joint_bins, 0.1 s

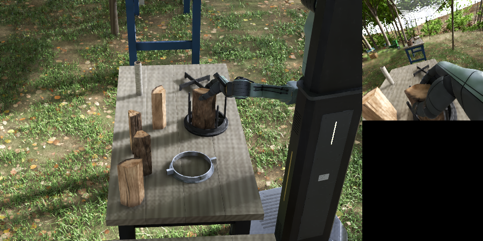R joints -95 -10 118 -59 -96 134, 260 380 201, 44 61 -66, 82 -58 1, 49, tips 20 19 149, 27 87 150, 5 87 150, -16 88 146. Torso joints 681. Base. Camera -1510 975 1412, 78 -21 -59, -26 -96 0

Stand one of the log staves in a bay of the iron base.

128 128 128 128 128 128 108 128 128 128 128 128 128 128 128 128 128 129 128 128 128 128 128
